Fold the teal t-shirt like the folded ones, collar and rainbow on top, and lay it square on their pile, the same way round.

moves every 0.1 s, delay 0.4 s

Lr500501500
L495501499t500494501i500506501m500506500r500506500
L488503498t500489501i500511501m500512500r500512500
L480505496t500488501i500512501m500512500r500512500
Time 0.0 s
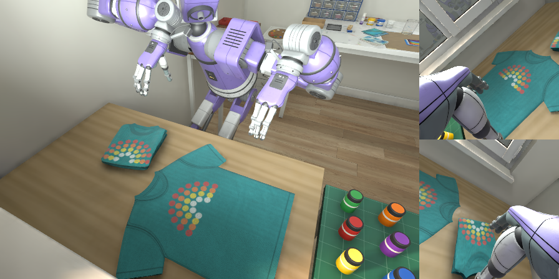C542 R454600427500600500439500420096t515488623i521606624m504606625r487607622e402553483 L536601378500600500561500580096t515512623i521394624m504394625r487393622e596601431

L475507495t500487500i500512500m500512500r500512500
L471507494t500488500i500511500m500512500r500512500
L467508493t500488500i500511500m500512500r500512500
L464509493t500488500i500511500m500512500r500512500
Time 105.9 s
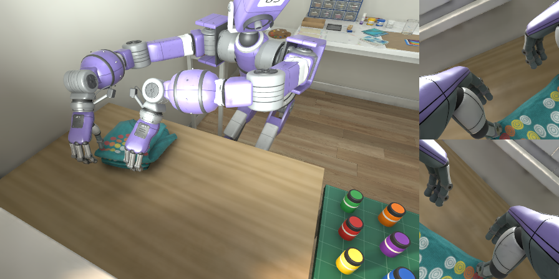C542 R408633381505600505490505401044t515517624i521576625m504576625r487577622e428592473 L443633375483598511533495594044t515483625i521424625m504424625r488423622e534577380

R501484512 L511483509498500497500e504488501
R500483514499500501500 L513482512498500497500e504485502
R501483516 L514481514498500497500
R501486518500500501500 L515485516498500497500
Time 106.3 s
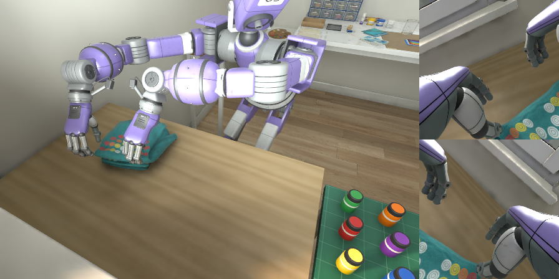C542 R408626381503600503490503401044t515517624i521576625m504576625r487577622e427589474 L444626376484598508533498594044t515483624i521424625m504424625r488423622e535572381

R500486518499500502500 L515487516499500497500
R500489518 L515490516499500498500
R500491517 L513492516
R500492517 L512494516500500499500
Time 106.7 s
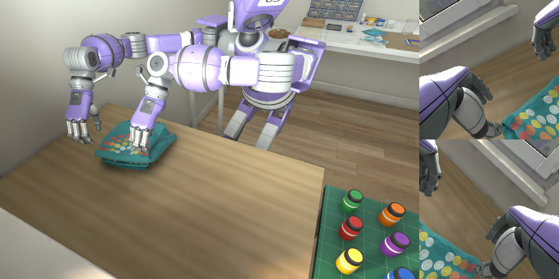C542 R408618389501600501489501401044t515517624i521576625m504576625r487577622e425586483 L451618382488599504533500594044t515483625i521424625m504424625r488423622e538564382

R500493517 L512496516e503490503
R500494518 L512497517500500499500e504491502
R500494518 L511496517
R500494518 L511497518500500499500
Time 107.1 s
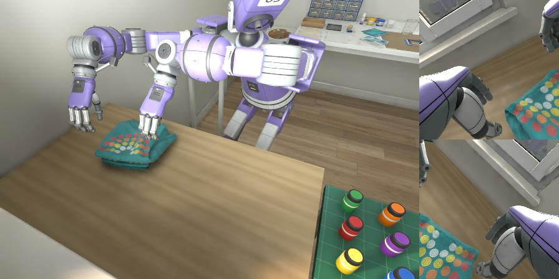C542 R408614396500600500489500401044t515517624i521576625m504576625r487577622e423585491 L457614389490599503533500595044t515483624i521424625m504424625r488423622e540561382

R500495518 L511497518
R500496519 L511497518500500499500
R500496520e500497519 L511497520
R500496520 L511498520
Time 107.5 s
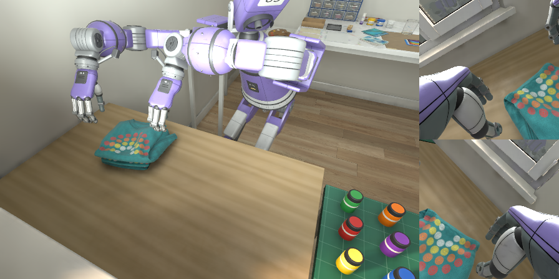C542 R408611404500600500489500401044t515517624i521576625m504576625r487577622e422585498 L462613397491600503533500595044t515483625i521424625m504424625r488423622e541558383

R500497519 L511498520e499491506
R499498520 L511499520
R500498520 L510499520
R500498520 L510499520
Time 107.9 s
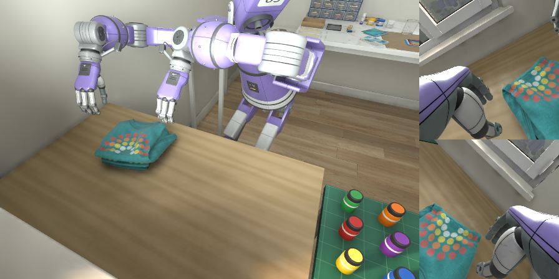C542 R408609412500600500489500401044t515517624i521576625m504576625r487577622e422584504 L466611404491600503533500595044t515483624i521424625m504424625r488423622e541556384

R500499519 L509499519
R500500512 L506500513
R500500504
hold
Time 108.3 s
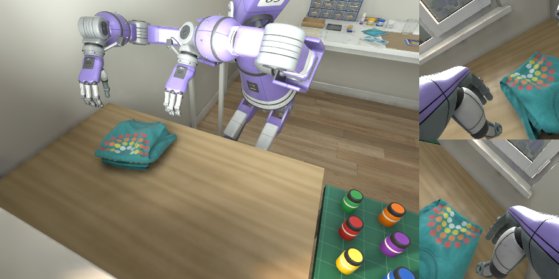C542 R408608422500600500489500401044t515517624i521576625m504576625r487577622e423585514 L471611414491600503532500595044t515483625i521424625m504424625r488423622e540553387

hold
R500501500500496500500 L501501500500503500500
R501502500500493500500 L503501500499505500500
R501503500500491500500 L504502500499507500500
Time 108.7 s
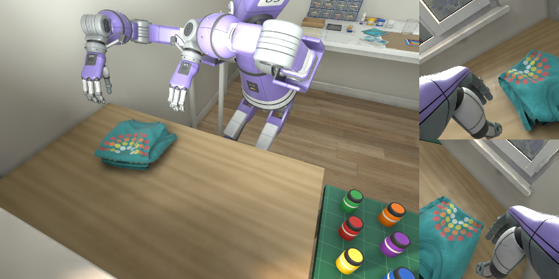C542 R408608425500600500489500401044t515517624i521576625m504576625r487577622e423585517 L473611417492600503533500595044t515483625i521424625m504424625r488423622e539552388

R501503501500489500500 L504502500499508500500
R501503501500488500500 L505502500499509499500
R502504501500487500500 L506502500498511500500
R502504501500485500500 L506503501498512500500
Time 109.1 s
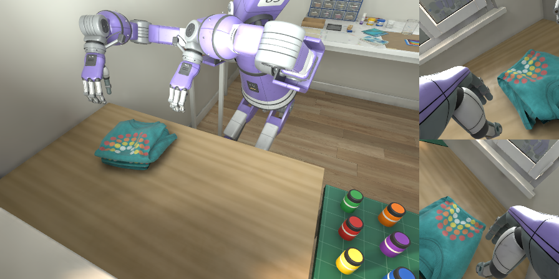C542 R408609425500600500496500400044t515517624i521576625m504576625r487577622e423585516 L474611417492600502537501593044t515483625i521424625m504424625r488423622e540553387

R502504501500484500500 L507503500498512500500e510508490
R502504500500483500500 L507503500499512500500e510514487
R502505501500483500500 L507504500499513500500e512512488
R503505501500483500500 L507504500498513500500e513508490
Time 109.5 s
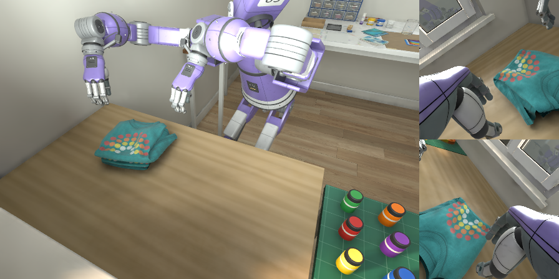C542 R409610425500600500515500401044t515517624i521576625m504576625r487577622e423586515 L476612417492600501551503586044t515483625i521424625m504424625r488423622e543554384

R502505501500483500500 L508503500498513500500
R502505501500483500500 L508503500498513500500
R503505501501483500500e499500487 L507504500498513500500
R502504501501483500500e500499488 L507504501498513500500
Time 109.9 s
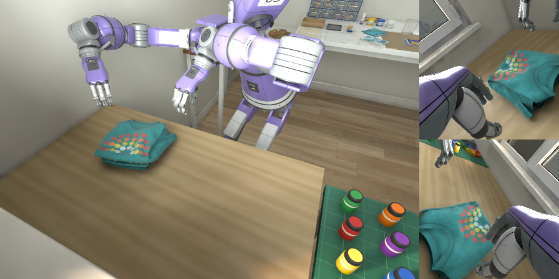C542 R410612426500600500543500410044t515517624i521576625m504576625r487577622e422588511 L479614417493600500568505573044t515483625i521424625m504424625r488423622e549558378

R502504501500484500500e499498487 L507503500499512500500
R502504501500485500500 L506503500499511499500
R502504500500486500500 L506502500498511500500
R501504500500488500500 L506502500498510500500
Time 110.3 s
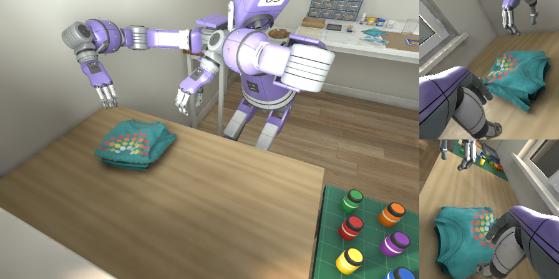C542 R411614426500600500565500424044t515517624i521576625m504576625r487577622e422588505 L483615417492600498581507558044t515483625i521424625m504424625r488423622e556561375

R501503501500489500500 L505502500499508500500
R501502501500490500500 L504502501500507500500
R501502500500493500500 L503502500500506500500
R501502500501496500500
